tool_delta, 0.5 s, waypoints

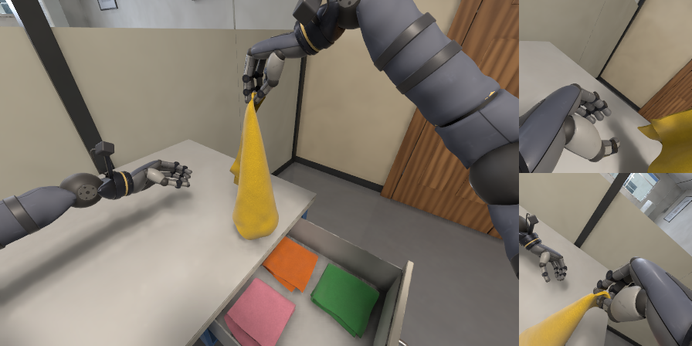R -7 115 452, -27 95 14, -78 -30 56, 0, tips 17 45 122, 28 56 126, 4 55 125, -12 49 122, -28 51 109. L -207 341 478, 90 41 17, 18 0 -98, 36, tips 15 -21 125, 21 -72 125, 4 -73 125, -12 -74 122, -28 -76 109. Base. Head 8 34. Camera 1303, 0 56 83, 100 0 0

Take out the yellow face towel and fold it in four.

R500503500503480497500t502526486i493482492m501492496r500500500l500500500 L500500500500500500499t500500500i500500500m500500500r500500500l500500500
